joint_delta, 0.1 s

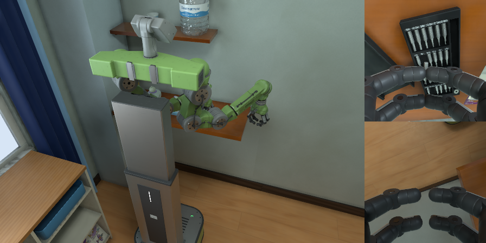R joints 45 -16 77 57 105 164 -10, 369 -486 1079, 0 0 -100, 34 94 0, 8, tips 18 -12 130, 18 12 130, -18 12 131, -18 -11 131. L joints -38 26 13 63 131 109 90, 566 -102 958, 31 7 -95, 2 100 8, 0, tips 18 7 130, 18 -7 130, -18 -6 130, -18 5 130. Torso joints 842. Base. Camera -962 -558 2093, 73 31 -61, 36 -93 -4

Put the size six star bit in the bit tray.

R500500500500500500500499t500501500i500500500m500500500r500500500 L504506478501509466635500t500495498i500508495m500507496r500493496 B500500500
